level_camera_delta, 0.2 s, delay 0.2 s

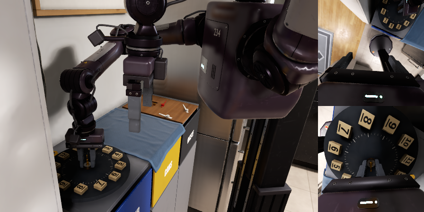R -212 503 645, 0 100 0, -100 0 -8, 23. L -25 212 445, 0 100 0, 15 0 99, 110. Base. Camera 553, 2 40 91, 100 -5 0

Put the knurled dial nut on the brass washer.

R500500500500598500491 L500500500500500500500 B500500500
